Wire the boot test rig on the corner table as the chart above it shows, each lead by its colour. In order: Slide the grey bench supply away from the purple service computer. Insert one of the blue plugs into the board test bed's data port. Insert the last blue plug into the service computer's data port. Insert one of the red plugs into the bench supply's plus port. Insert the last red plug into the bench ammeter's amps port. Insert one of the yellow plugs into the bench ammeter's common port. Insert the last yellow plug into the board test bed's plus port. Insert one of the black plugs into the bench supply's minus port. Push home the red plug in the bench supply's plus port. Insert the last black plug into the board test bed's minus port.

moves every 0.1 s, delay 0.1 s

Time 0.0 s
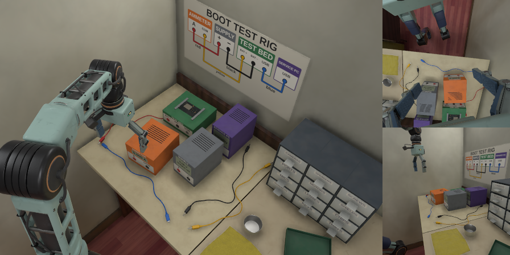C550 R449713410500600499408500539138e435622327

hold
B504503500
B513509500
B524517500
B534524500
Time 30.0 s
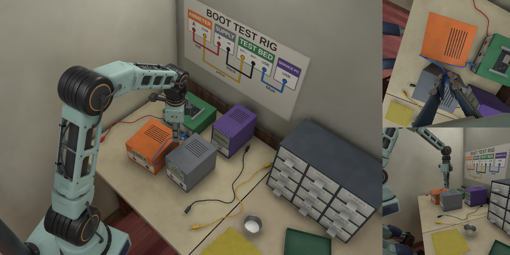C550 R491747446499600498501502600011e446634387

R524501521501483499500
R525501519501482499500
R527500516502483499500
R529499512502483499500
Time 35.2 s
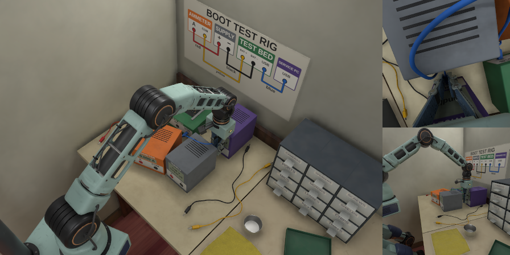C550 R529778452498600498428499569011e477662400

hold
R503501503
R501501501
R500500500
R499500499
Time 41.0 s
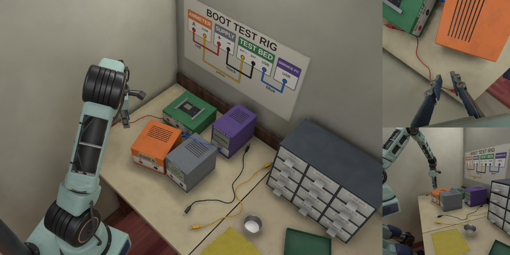C550 R436761474499600507521508402028e450642398

R483508498500482501500
R482507498500482501500
R482507498500481500500
R482508499500481500500
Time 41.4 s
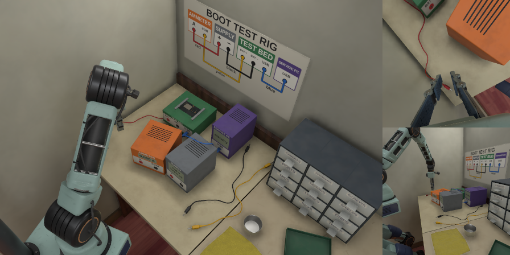C550 R428765474496600506548507412028e451644400

R482509498500481500500
R482508499501482500500
R481508498500481501500
R482508498500481501500
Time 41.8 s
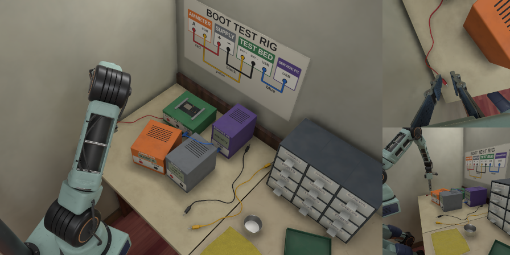C550 R420768473494600505571508430028e452647404

R482508499500481500500
R481507498500482500500e503510509
R485506499500485500500
R490505499500489500500
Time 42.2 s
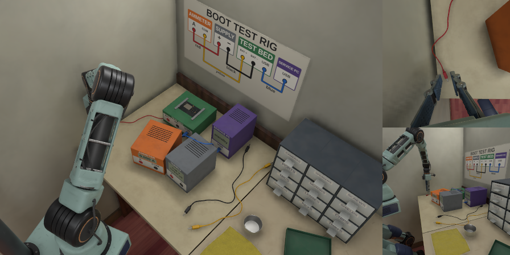C550 R413772472493600503587508451028e453651407

R493503499500493500500
hold
hold
hold
hold
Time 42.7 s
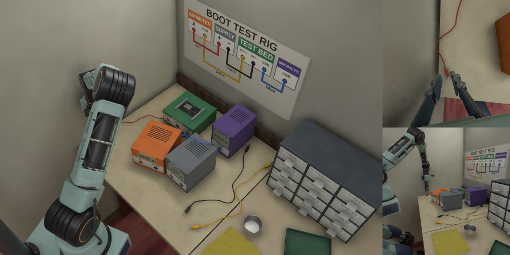C550 R411772472493600503590508456028e453652408

R500510501
R500521502
R499523502
R498519501
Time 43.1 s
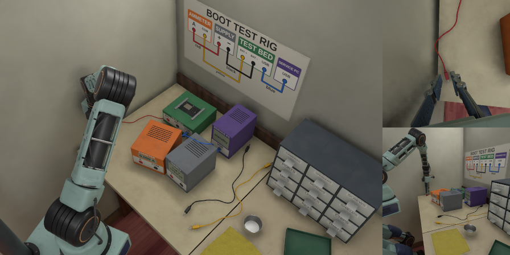C550 R411779473493600502590508456028e452656412

R499513500
R499509500
R499506500
R500504500
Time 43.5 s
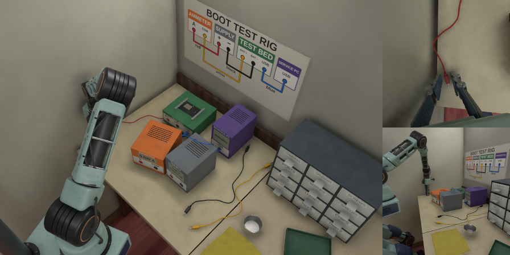C550 R410784473493600503590508456028e452658414

hold
hold
R500502500500500501473
hold
hold
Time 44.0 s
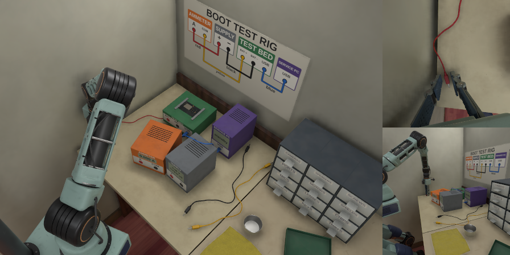C550 R410784473492600503590508456021e452658414

R499502500500500500500
hold
hold
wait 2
R502491496500502500500
